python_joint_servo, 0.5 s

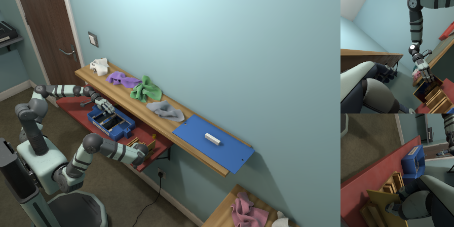R joints 157 13 -40 104 -68 -38 -92, 459 -298 867, 44 1 -90, -4 100 -1, 0, tips 13 33 105, 19 44 106, 3 44 105, -11 43 103. L joints 124 44 66 100 -10 -36 -68, 468 -9 985, 3 -69 -72, -2 72 -70, 81, tips 13 10 103, 18 -89 104, 3 -89 106, -10 -90 102. Torso joints 488. Base. Camera -137 -1096 2116, 53 50 -69, 69 -72 1
right.servo_j([2.744, 0.227, -0.697, 1.807, -1.192, -0.658, -1.608])
right.gripper.move(0.000)
right.move_thumb(0.013, 0.033, 0.105)
right.move_index(0.019, 0.044, 0.106)
right.move_middle(0.003, 0.044, 0.105)
right.move_ring(-0.011, 0.043, 0.103)
left.servo_j([2.162, 0.763, 1.157, 1.752, -0.168, -0.629, -1.185])
left.gripper.move(0.081)
left.move_thumb(0.013, 0.010, 0.103)
left.move_index(0.018, -0.089, 0.104)
left.move_middle(0.003, -0.089, 0.106)
left.move_ring(-0.010, -0.090, 0.102)
torso.move(0.488)
base.move(0.000, 0.000, 0.000)

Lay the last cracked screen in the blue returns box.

right.servo_j([2.817, 0.255, -0.653, 1.769, -1.227, -0.716, -1.477])
right.move_thumb(0.015, 0.056, 0.095)
right.move_index(0.016, 0.029, 0.099)
right.move_middle(0.004, 0.041, 0.103)
right.move_ring(-0.010, 0.037, 0.100)
left.move_thumb(0.013, 0.010, 0.104)
left.move_index(0.017, -0.090, 0.104)
left.move_ring(-0.010, -0.090, 0.103)
